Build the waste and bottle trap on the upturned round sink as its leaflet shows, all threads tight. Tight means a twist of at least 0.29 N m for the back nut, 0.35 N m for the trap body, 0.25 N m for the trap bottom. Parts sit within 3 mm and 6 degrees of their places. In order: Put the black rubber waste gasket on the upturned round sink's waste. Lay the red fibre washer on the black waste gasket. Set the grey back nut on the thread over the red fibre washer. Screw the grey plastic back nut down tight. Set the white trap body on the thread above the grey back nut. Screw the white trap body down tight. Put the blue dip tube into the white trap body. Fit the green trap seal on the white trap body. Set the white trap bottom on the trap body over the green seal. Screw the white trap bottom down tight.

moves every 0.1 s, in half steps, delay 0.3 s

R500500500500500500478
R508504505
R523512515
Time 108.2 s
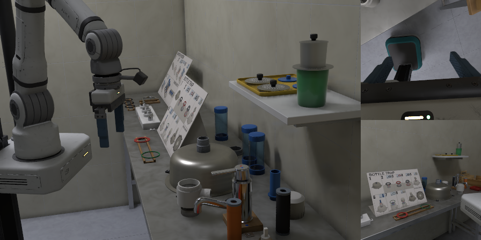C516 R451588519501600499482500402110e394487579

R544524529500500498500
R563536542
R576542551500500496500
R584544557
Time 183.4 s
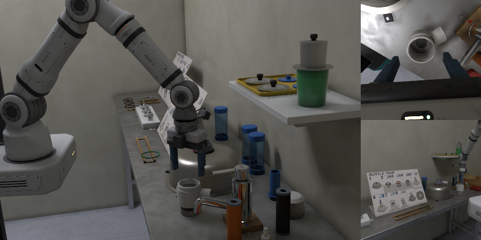C516 R498630558500600500580500440084e432507578

R498530500
R498516500
hold
hold
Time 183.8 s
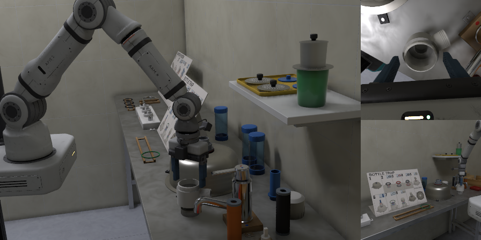C516 R498639558499600500580500440084e437512577

R500500500
hold
R500500500500500500470
hold
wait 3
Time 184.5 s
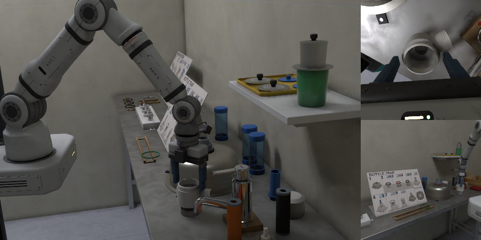C516 R498640558500600500580500440084e438513576

hold
hold
hold
hold
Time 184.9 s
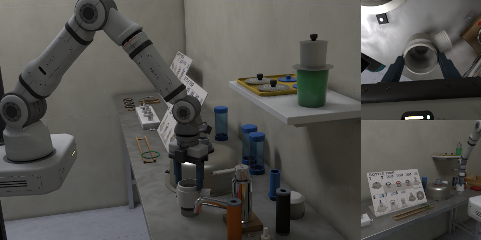C516 R498640558499600500580500440066e438513576

hold
R500482500500502500500
R502464502500504500500
R505438511500516500500
R507422523500530500500
R513412540500542500500
R517412555500550500500
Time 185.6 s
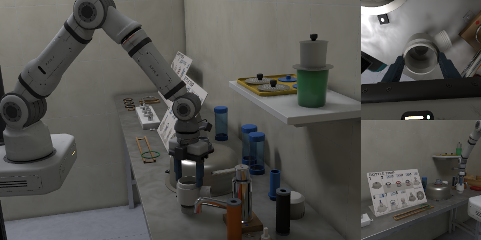C516 R498636558499600500579500439065e436511577

R521414564500558500500
R523418570500562500500
R522426576500564500500
R525432580498564500500
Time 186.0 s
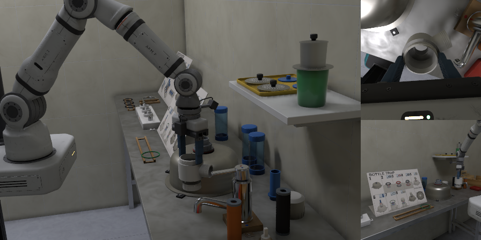C516 R501619566500600500559500419065e429504583

R528444587500562500500
R527458593500558500500
R525474592500550500500
R523486584500542500500
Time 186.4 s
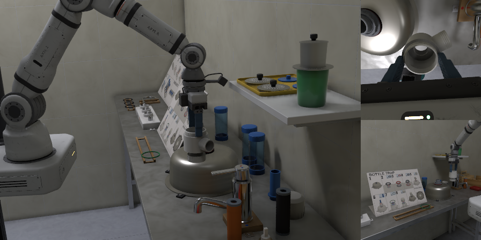C516 R505603582500600500517500401065e425500590

R519494563500528500500
R512498542500516500500
R505500521500508500500
R501500506
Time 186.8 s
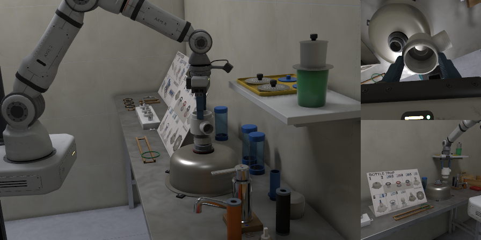C516 R511597600500600500480499402065e427501598

hold
hold
hold
hold
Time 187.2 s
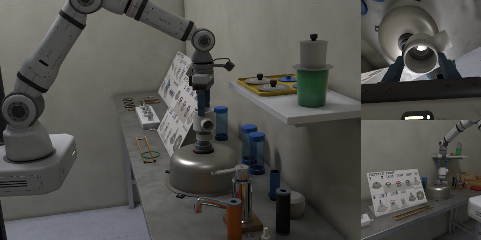C516 R513597606499600499472499404065e428502601

R498498500
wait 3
R498500512502500498500
R498500528
R496500544
R495502550
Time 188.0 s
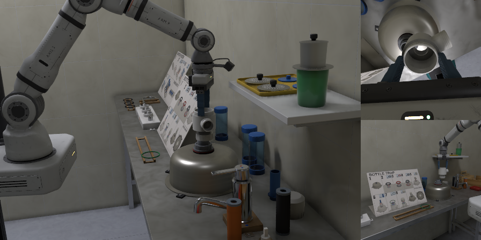C516 R513597606499600500473499404065e428502600

R496506542
R498510530
R500514516
R499518508
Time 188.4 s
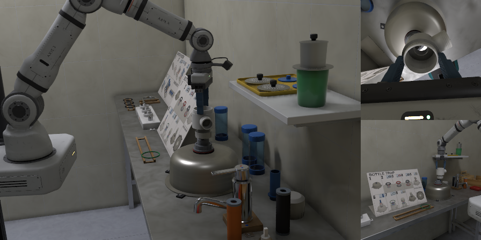C516 R512597614500600500473500404065e428502603

R500518502
R498518500
hold
R500504500
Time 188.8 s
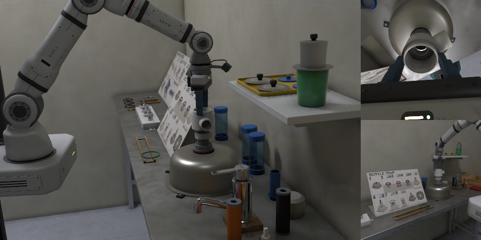C516 R512600618500600501473501404065e429503605

hold
hold
R500504500500544500500
R500504500500590500500
R500504500500612500500
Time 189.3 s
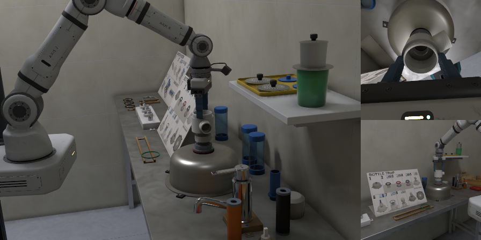C516 R512602618500600501473501404065e429504605

R500504500498614500500
R500504500498614500500
R500504500500616500500
R500502500500616502500
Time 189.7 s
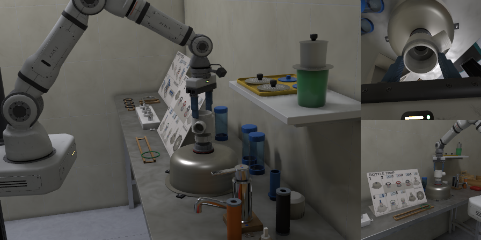C516 R512603618500600501423501437065e429503605

R500502500500614502500
R500502500500614502500
R500502500500614502500
R500502500500614502500
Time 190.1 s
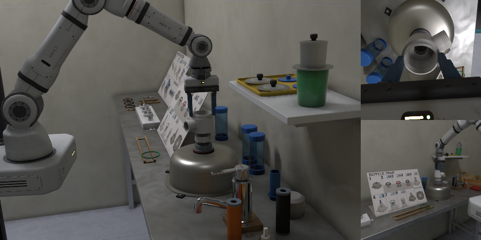C516 R512603618501600501400501504065e429503605

R500500500500606502500
R500500500500568502500
R500500500500526500500
hold
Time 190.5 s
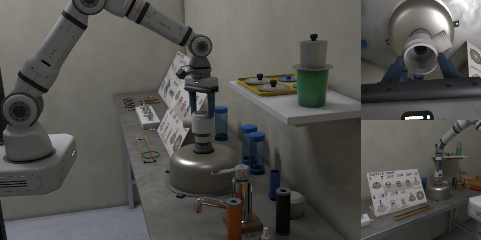C516 R512603618501600500435500576065e429503605

hold
R500500500500500500510
hold
hold
hold
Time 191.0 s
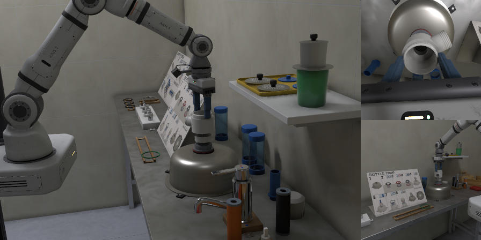C516 R512603618500600500460500592065e429503605

R500500500500494500500
R500500500502456500500
R500500500502416500500
R500500500500394500500
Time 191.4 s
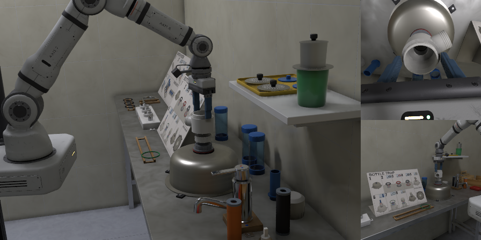C516 R512603618500600500460500592075e429504605

R500498500500390500500
R500498502500390500500
R498498500502390500500
R498500500502390500500
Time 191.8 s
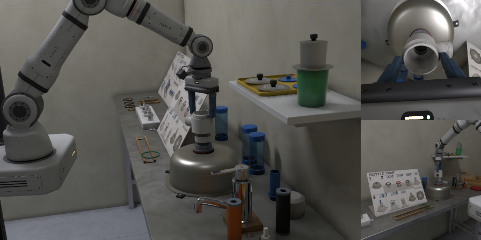C516 R512603618500600500421500561075e429504605

R500500500500390500500
R500500500500390500500
R500498500500390500500
R500498500502392500500
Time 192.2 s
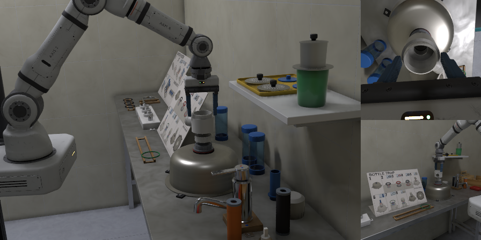C516 R512603618500600501401500486075e429504605

R500498500502392500500
R500500500500390500500
R498500500500390500500
R498500500500390500500
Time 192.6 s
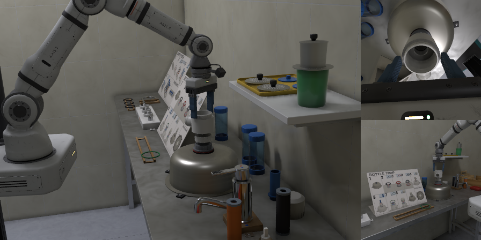C516 R512603618500600500440500420075e429504605

R500500500502390500500
R500500500502390500500
R500500500500390500500
R500498500500390498500
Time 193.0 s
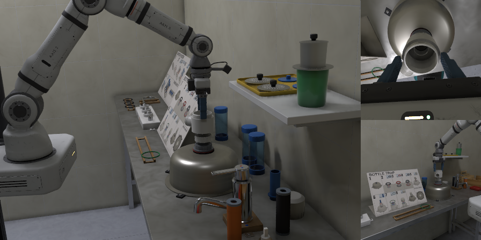C516 R512603618500600500515500401075e429504606

R500498500500390498500
R500500498500390500500
R500500500500390500500
R500500500500390500500
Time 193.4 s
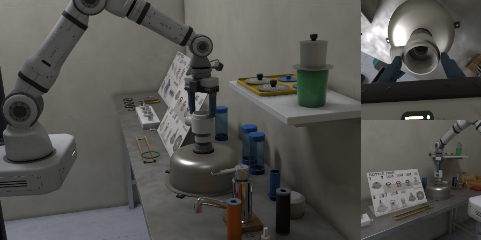C516 R512603618500600501581500442075e429504605

R498500500500390500500
R498500500500390500500
R500500500502392500500
R500498500502392500500
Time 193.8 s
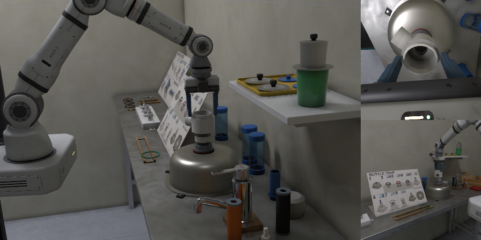C516 R512603618500600500599500517075e429504605

R500498500500398500500
R500500500500434500500
R500500500500474500500
hold
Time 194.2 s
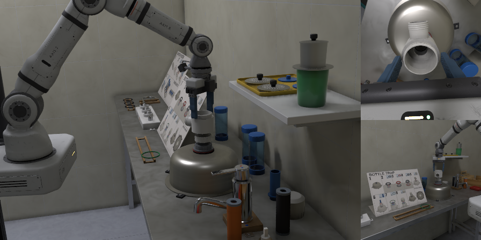C516 R512603618500600501557499582075e429504605

hold
R500500502500500500479
R500500500
hold
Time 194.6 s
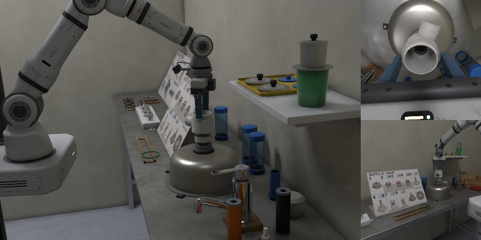C516 R512603618500600500531500595075e429504605

hold
hold
hold
hold
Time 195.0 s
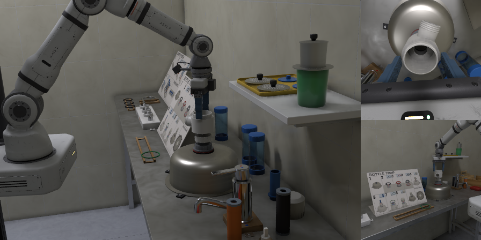C516 R512603618500600500531500595075e429504605

hold
R500500502500508500500
R500500502500544500500
R500500502500584500500
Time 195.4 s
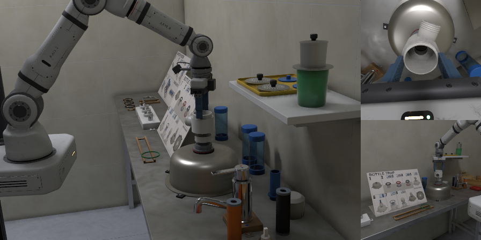C516 R512603618500600500531500595065e429504605

R500500502500606500500
R500500502500612500500
R500500502500612500500
R500500502498610500500
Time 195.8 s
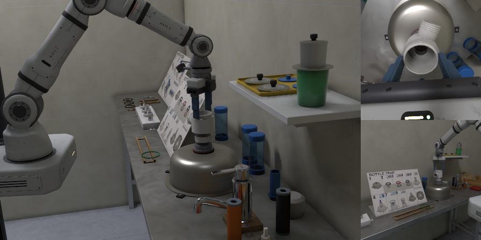C516 R512603618500600500565500576065e429504605

R500500502498610500500
R500500502500612500500
R500500502500612500500
R500500502500610500500
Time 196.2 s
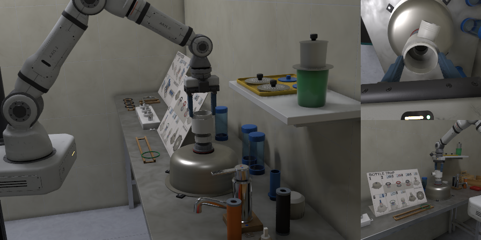C516 R512603618500600500600500497065e429503605

R500500502500610500500
R500500502500610500500
R500500502500610500500
R500500502500610500500
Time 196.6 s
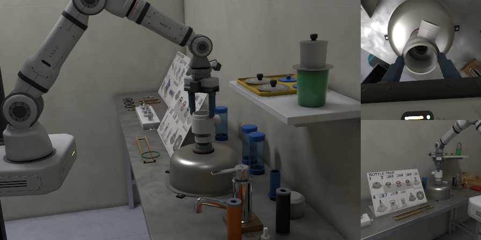C516 R512603618500600500568500426065e429503605

R500500500500610500500
R500500500500610500500
R500500500500610500500
R500500500498610502500
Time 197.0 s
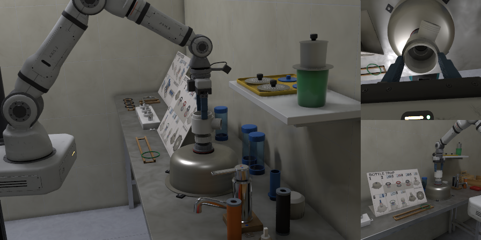C516 R512603618500600501505501400065e429503605

R500500500498610502500
R500500500498610502500
R500500500498610502500
R500500500498610502500
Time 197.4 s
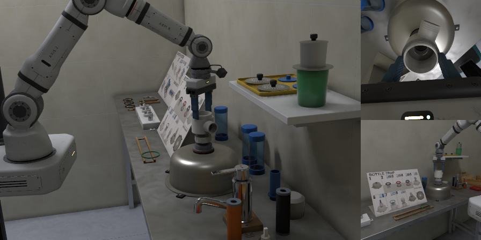C516 R512603618501600501432501427065e429503605

R500500500500610502500
R500500500500610502500
R500500500500610502500
R500500500500610502500
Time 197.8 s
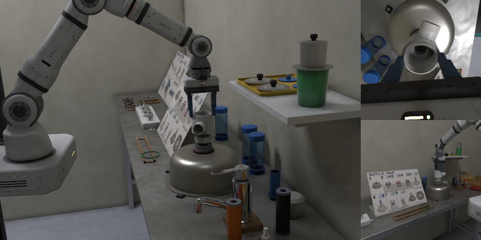C516 R512603618501600500400501497065e429503605

R500500500500610502500
R500500500500604502500
R500500500502566500500
R500500500502526500500
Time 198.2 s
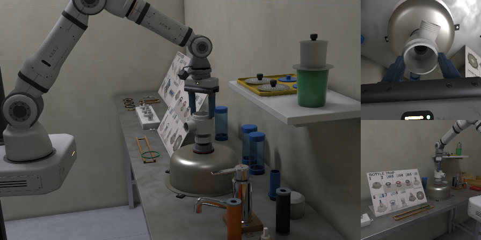C516 R512603618501600500428501569065e429503606

hold
hold
R500500500502500500510
hold
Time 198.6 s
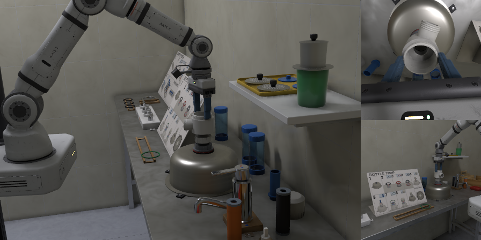C516 R512603618501600500460500592065e429504606

hold
hold
R498498502500492500500
R498498500500456500500
R500500500500416500500
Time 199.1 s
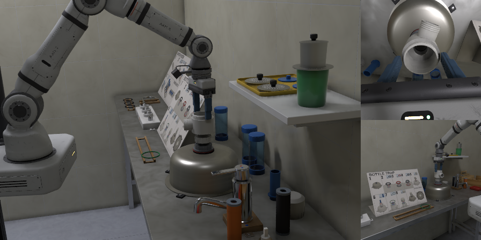C516 R512603618501600501460500592075e429504605

R500500500500396500500
R500500500500390500500
R500498500500390500500
R500500500500390500500
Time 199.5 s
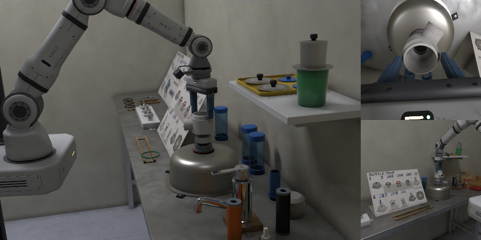C516 R512603618501600501435500576075e429504605

R500500500502390500500
R498500500502390500500
R500498500500390500500
R500500500500390500500
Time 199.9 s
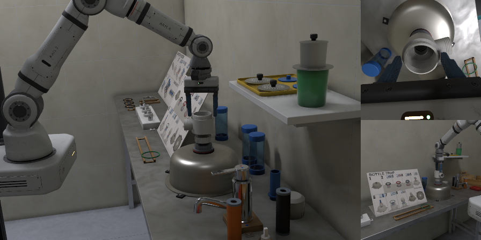C516 R512603618501600500400501507075e429504606

R500500500500390500500
R500500500500390500500
R500498500500390500500
R500500500500390500500
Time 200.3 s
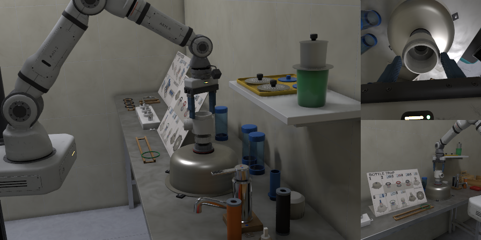C516 R512603618500600500425501433075e429504605

R498500500502390500500
R498500500502392500500
R500498500500392500500
R500500500500390500500
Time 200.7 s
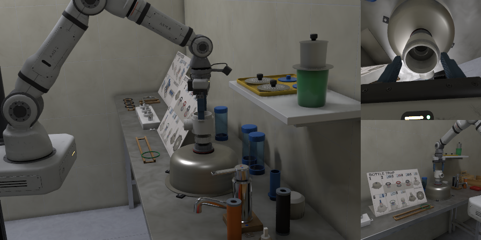C516 R512603618500600500505500400075e429504605

R500500500500390500500
R500500500500390500500
R500498500500390498500
R500500500502390498500
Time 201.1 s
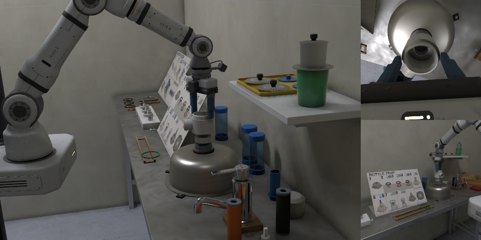C516 R512603618500600501575500434075e430504605

R498500500500390500500
R500500500500390500500
R500500500500390500500
R500500500500390500500
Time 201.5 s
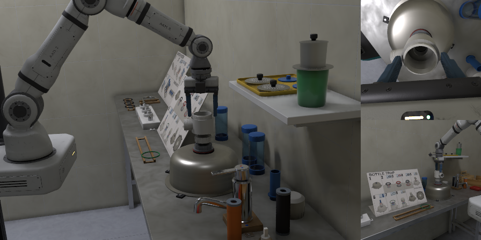C516 R512603618501600501600499507075e429504605

R498498500500390500500
R500498500502398500500
R500500500502434500500
hold
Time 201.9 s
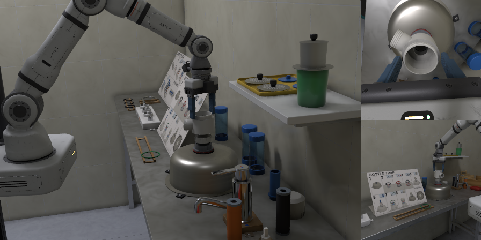C516 R512603618500600500572500569075e430504606

R500500500
hold
R500498500500500500479
hold
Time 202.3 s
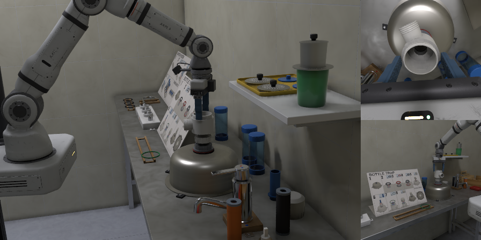C516 R512603618500600501531499595075e430504605

hold
hold
hold
hold
R500500500500508498500
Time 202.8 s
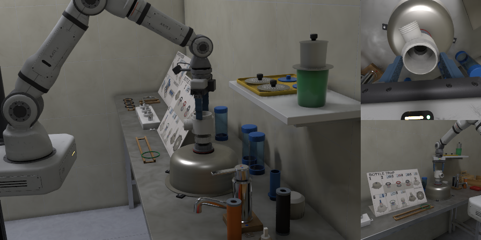C516 R512603618500600501531499595067e430504605

R500500500500544500500
R500500502500584500500
R500500502500606500500
R500500502498610500500
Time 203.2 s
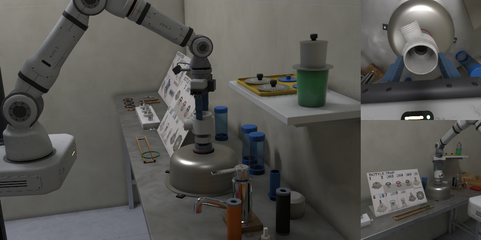C516 R512603618500600500533499594065e429504605

R500500502500610500500
R500500502500610500500
R500500502500610500500
R500500502500610500500
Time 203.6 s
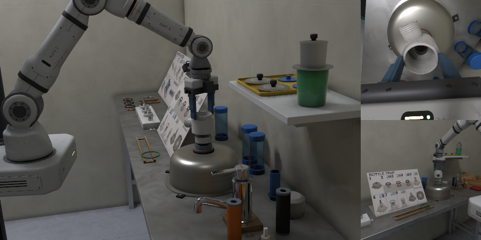C516 R512603618501600501585499553065e429504605

R500500502500610502500
R500500502500610502500
R500500502500610500500
R500500502500610500500
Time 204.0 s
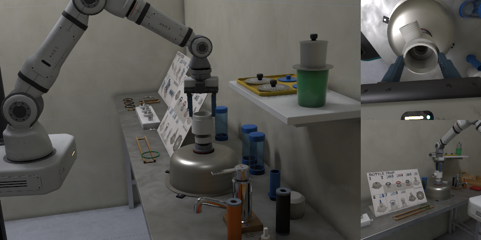C516 R512603618501600500597499476065e429504605

R500500502500610500500
R500500500500610500500
R500500500500610500500
R500500500500610500500
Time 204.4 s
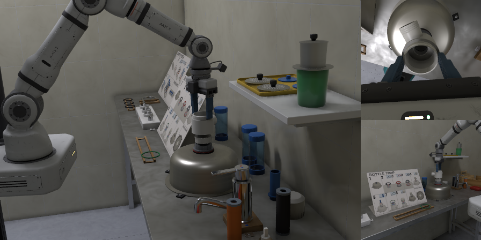C516 R512604618501600500542500409065e429504605

R500500500500610500500
R500500500500610500500
R500500500500610500500
R500500500500610502500
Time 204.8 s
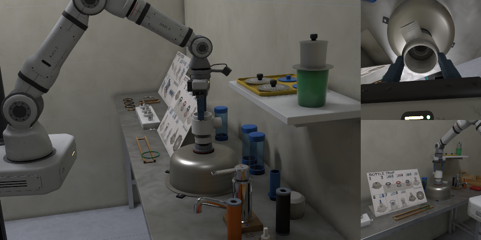C516 R512604618501600501465501406065e429504605

R500500500500610502500
R500500500500610502500
R500500500498610502500
R500500500498610502500
